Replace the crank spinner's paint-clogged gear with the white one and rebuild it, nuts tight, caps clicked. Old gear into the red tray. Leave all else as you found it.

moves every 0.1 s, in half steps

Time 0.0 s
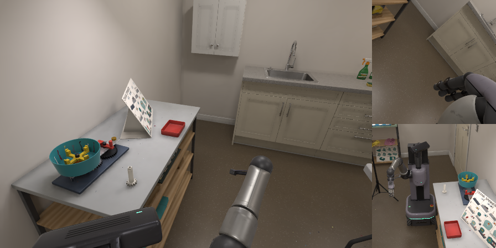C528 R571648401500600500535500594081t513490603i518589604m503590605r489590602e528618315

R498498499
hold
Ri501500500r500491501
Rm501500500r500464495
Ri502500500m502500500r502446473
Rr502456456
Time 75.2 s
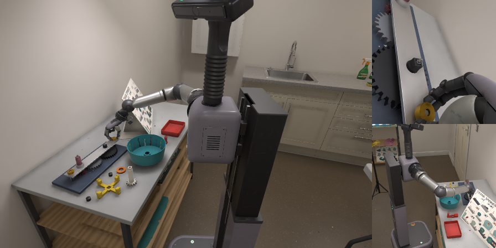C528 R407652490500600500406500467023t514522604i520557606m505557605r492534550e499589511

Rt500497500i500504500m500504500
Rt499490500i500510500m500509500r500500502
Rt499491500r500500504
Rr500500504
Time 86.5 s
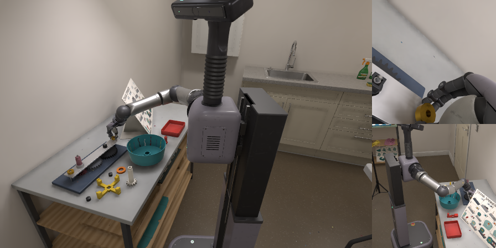C528 R407651490500600500419500558020t512520605i520553606m506554606r492534555e494591509

Rr500500497
R502498499500494500500t502515496
R502498499500466500500r500500498
R502498499500434500500t502515496m500494498r500500498
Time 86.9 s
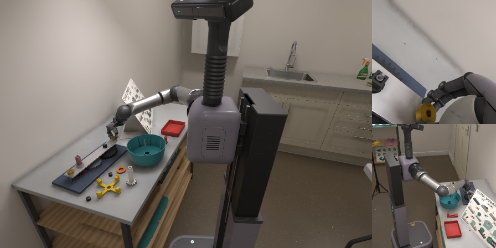C528 R407651490500600500416500554019t512521604i520553606m505553605r492534552e494591509

R502498499500408500500t502517495i498489496m500493497r500500498
R502496499500402500500t502518495i498488496m500492497r500500498
R502488501501428502500t502520494i498487496m500491497r500500498
R502476499501460502500i498487495m500491496r500501498
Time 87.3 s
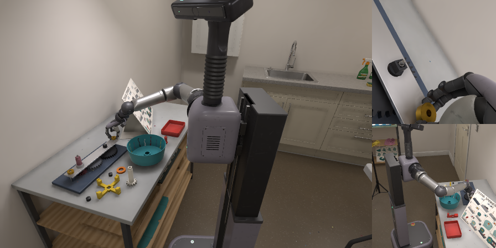C528 R407651490501600500400501508019t512522604i521553606m505554605r492534550e499588511

R502460499r500501498
R502448499t503520494
R501458498
R500474500i497489497r500501499
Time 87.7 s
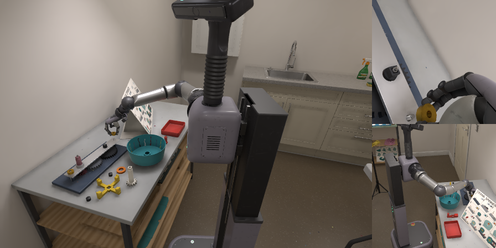C528 R407644490500600500400500501018t512521604i521551605m505553605r492535548e501586512

Rt503515496i498492498m500494498
Rr500501499
hold
Ri498491497
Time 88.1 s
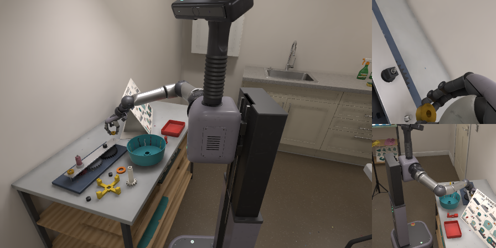C528 R407643490500600500400500501019t512521604i521552606m506554605r492536547e501586512

R510508509498506499500t503513497i498492497m499494498
R529524529498520499500t503512497m499495498
R546544549496534499500
R556558558496542499500t502511497i499493498m500496498
